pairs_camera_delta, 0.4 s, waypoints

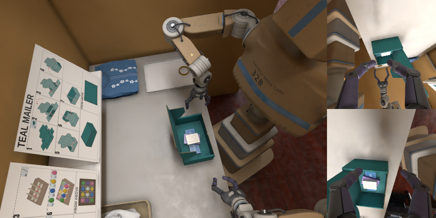R 184 -19 1131, 3 57 82, 98 -18 8, 91, tips 0 -54 146, 0 54 146. L 250 311 904, -19 -27 94, -98 12 -16, 26, tips 0 21 146, 0 -21 147. Base. Camera 1942, -9 -45 -89

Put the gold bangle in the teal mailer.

R: position x=-24 y=-134 z=+74 rotation rx=+3.8 ry=+14.1 rz=+7.2 grip=+1 thumb thumb_x=+0 thumb_y=-1 thumb_z=+0 index index_x=+0 index_y=-1 index_z=+0 | L: position x=-1 y=-1 z=+0 rotation rx=-0.1 ry=+0.0 rz=+0.0 thumb thumb_x=+0 thumb_y=+0 thumb_z=+0 index index_x=+0 index_y=+0 index_z=+0 | base forward=+0 left=+0 turn_left=+0.0
